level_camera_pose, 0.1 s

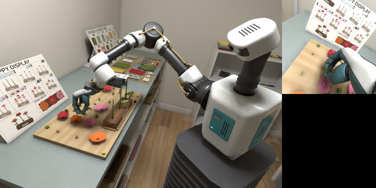R -226 498 668, -4 99 -16, -94 2 34, 7, tips 15 36 124, 24 57 125, 6 58 125, -10 41 60, -22 40 54. Base. Camera 618, 6 49 87, 99 -11 0
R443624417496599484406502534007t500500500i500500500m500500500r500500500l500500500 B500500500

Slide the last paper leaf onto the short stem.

R444624417496599483406502534000t501504499i499497499m500499500 B511522501
